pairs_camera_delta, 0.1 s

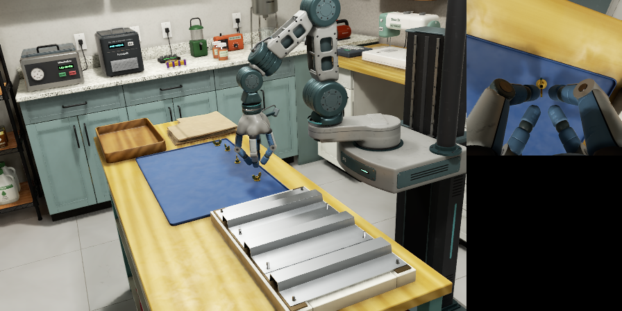R 74 14 1479, 10 92 37, -12 38 -92, 24, tips 0 -22 157, 22 0 157, 0 21 157, -21 0 157. Base. Camera 650, -9 -92 -37

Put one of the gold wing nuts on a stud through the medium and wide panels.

position x=-1 y=+14 z=+11 rotation rx=+0.2 ry=-1.1 rz=+0.0 grip=-1 thumb thumb_x=+0 thumb_y=+0 thumb_z=+0 index index_x=+1 index_y=+0 index_z=+0 middle middle_x=+0 middle_y=+0 middle_z=+0 ring ring_x=-1 ring_y=+0 ring_z=+0
